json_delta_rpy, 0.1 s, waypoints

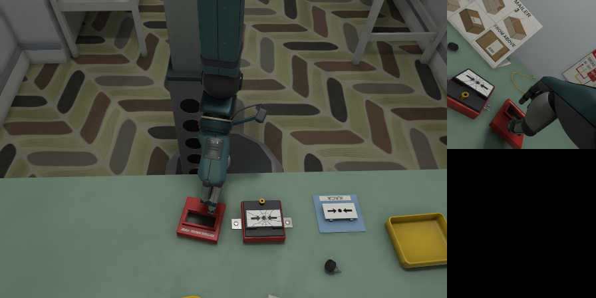R -11 -513 71, -5 -21 -98, -14 -97 21, 26, tips 15 18 124, 15 75 126, 7 44 74. Base. Camera 14 -859 701, -1 60 -80, 100 3 1

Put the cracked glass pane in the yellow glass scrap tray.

{"arm": {"position": {"x": 87.5, "y": -24.6, "z": -2.6}, "rotation": {"roll": 10.8, "pitch": -0.9, "yaw": 10.3}, "thumb": {"thumb_x": 0.0, "thumb_y": -0.3, "thumb_z": 0.0}, "middle": {"middle_x": 0.0, "middle_y": 0.1, "middle_z": -0.4}}, "base": {"forward": 0.1, "left": 0.0, "turn_left": 0.0}}
